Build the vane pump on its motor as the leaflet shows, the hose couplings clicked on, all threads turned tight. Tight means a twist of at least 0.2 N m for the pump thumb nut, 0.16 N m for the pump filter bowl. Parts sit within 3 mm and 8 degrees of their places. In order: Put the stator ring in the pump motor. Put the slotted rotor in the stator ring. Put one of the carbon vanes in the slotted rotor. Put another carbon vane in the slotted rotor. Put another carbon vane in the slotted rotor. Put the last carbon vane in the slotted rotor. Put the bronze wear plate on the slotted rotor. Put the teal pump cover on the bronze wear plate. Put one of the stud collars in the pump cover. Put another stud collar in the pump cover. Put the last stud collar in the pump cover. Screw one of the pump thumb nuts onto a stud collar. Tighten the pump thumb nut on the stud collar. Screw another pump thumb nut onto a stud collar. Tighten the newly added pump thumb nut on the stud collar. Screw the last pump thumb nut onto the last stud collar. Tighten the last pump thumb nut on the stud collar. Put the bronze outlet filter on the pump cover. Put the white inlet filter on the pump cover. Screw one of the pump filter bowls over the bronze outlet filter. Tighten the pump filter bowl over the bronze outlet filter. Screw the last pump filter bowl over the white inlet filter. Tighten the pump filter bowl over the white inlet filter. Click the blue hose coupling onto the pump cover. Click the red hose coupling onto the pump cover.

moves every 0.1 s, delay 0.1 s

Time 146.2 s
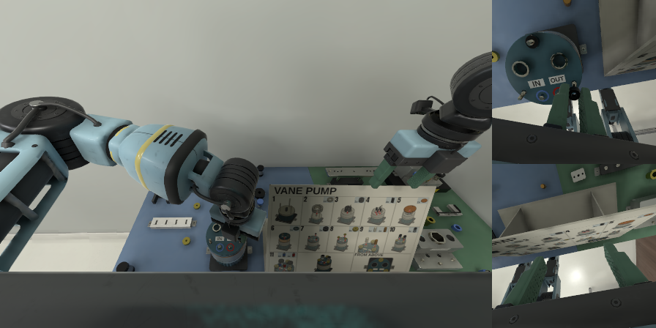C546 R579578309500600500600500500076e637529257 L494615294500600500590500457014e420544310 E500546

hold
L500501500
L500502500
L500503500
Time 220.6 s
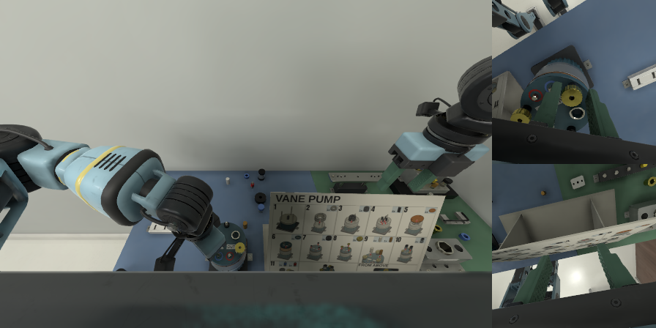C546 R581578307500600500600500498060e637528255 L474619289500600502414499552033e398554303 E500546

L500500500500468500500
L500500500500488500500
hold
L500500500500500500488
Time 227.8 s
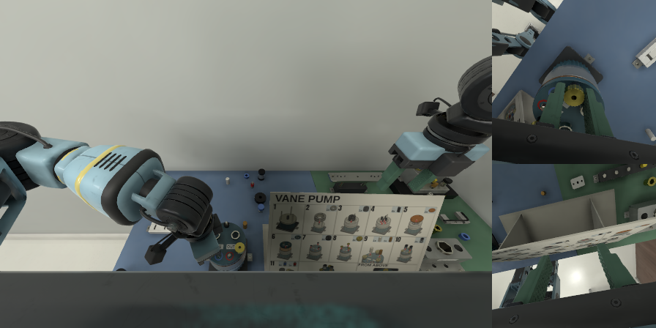C546 R581578307500600500600500498060e637528255 L474619289501600502475499597025e399550304 E500546

L498500500501556502500
L499500500501556501500
L499500500500556501500e503489502
L499500500501556501500
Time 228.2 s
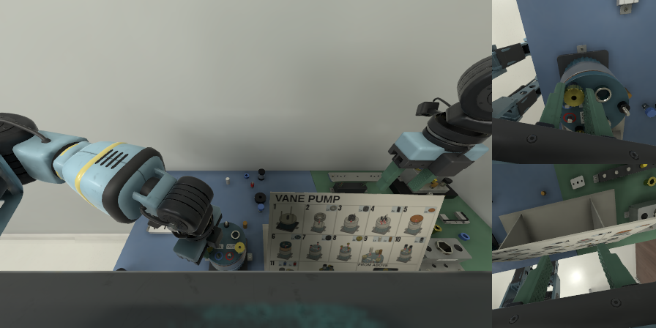C546 R581578307500600500600500498060e637528255 L474619289501600501555499583025e400546305 E500546

L499500500501556501500
L499500500501556501500e503489501
L499500500501555501500
L499500500501555501500
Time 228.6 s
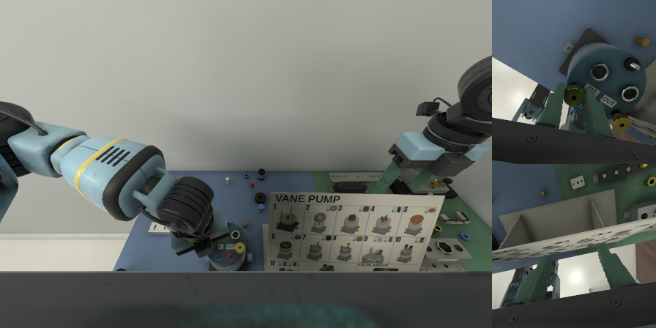C546 R581578307500600500600500498060e637528255 L474619289500600502599499514025e402542305 E500546

L499500500500555501500e503490501
L499500500500555501500
L499500500501556501500
L499500500501556501500e504490501
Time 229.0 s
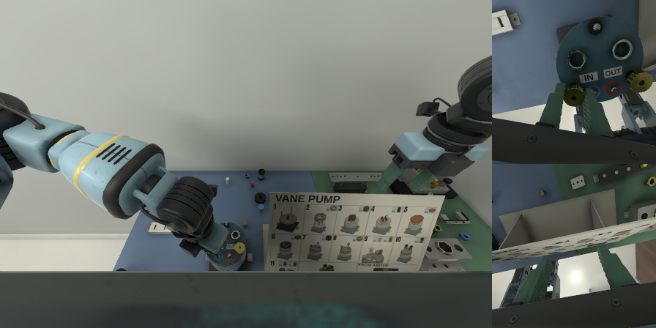C546 R581578307500600500600500498060e637528255 L474619289501600502577500436024e403538305 E500546

L499500500501555501500
L499500500501555501500
L499500500501551501510e505491500
L499500500501532501508
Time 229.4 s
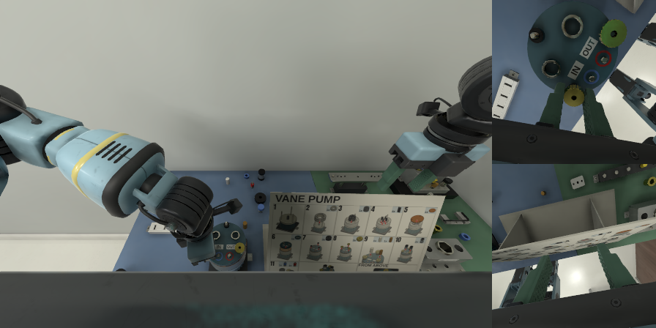C546 R581578307500600500600500498060e637528255 L474619289501600501515501401024e403536305 E500546

hold
hold
L500500501500500500500
hold
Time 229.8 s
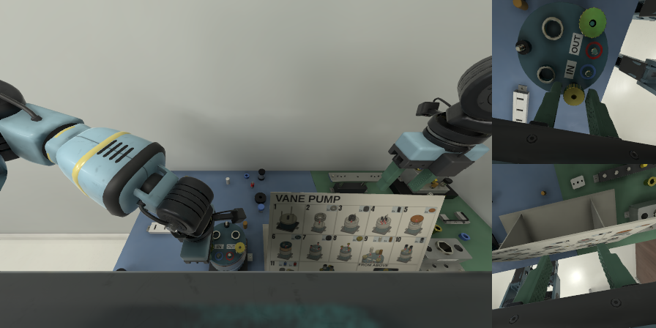C546 R581578307500600500600500498060e637528255 L474619289500600501496501400032e404534305 E500546

hold
hold
L500500500500477500500
L500500500500454500500
L500500500500445500500
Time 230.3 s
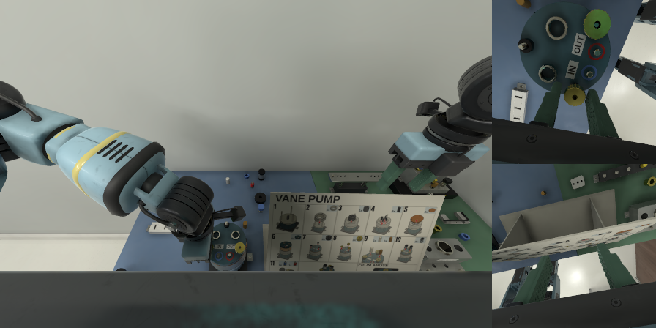C546 R581578307500600500600500498060e637528255 L474619289500600502520502402032e404536305 E500546

L500500500499445499500e497506500
L500500500499445499500
L500500500500445500500
L500500500500445500500
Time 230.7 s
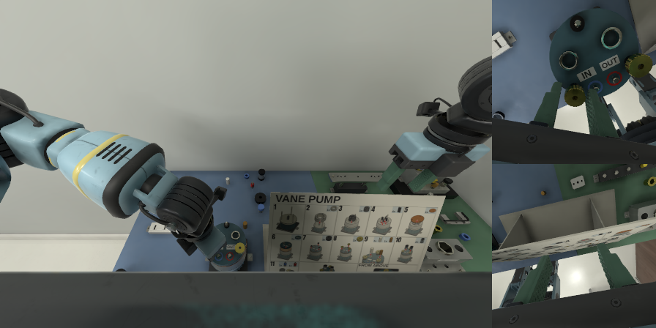C546 R581578307500600500600500498060e637528255 L474619289500600501586501449032e403539305 E500546

L500500500500445499500
L499500500499445499500e496507498
L499500500499445499500
L500500500500444499500
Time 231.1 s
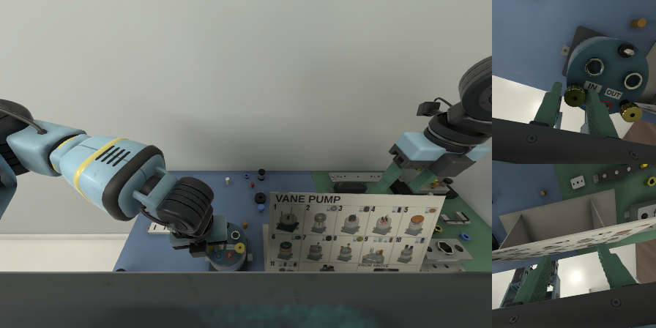C546 R581578307500600500600500498060e637528255 L474619289500600501596500529032e401543305 E500546

L500501499500444500500
L500500500500445500500e499507499
L500500500500445499500
L500500500500445499500
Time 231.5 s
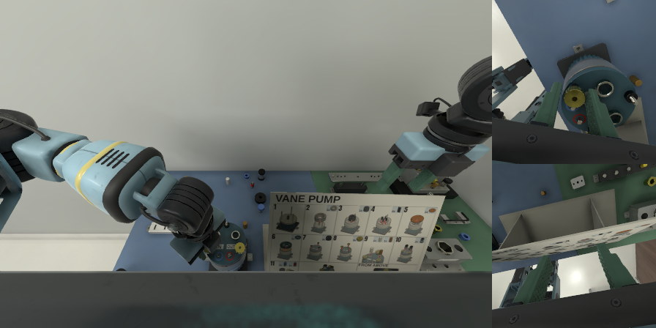C546 R581578308500600500600500498060e637528255 L474619289500600502542498591032e400547304 E500546

L500501500499445499500e498509500
L500500500499445499500
L500500500500445500500
L500499500500445500500
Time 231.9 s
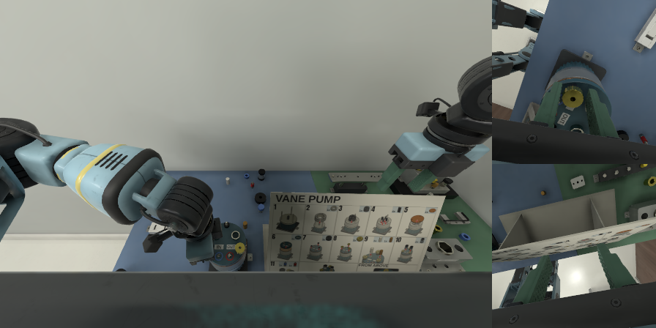C546 R581578307500600500600500498060e637528255 L474619289500600501471499596032e399550304 E500546

L500500500500445500500e498508498
L500501500500445499500
L500500500500449499500
L500501499499468500500
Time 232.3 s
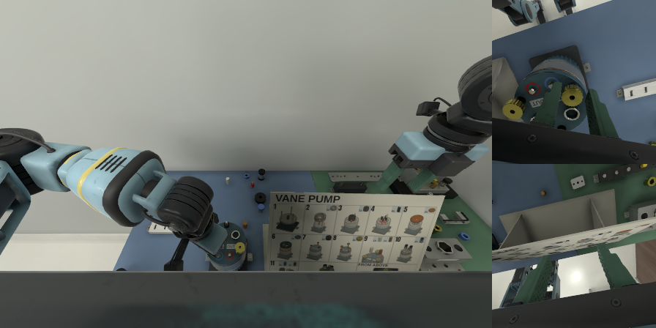C546 R581578308500600500600500498060e637528255 L474619289500600502406500533032e398556303 E500546

L500500500500488500500
hold
L500500500500501500488
hold
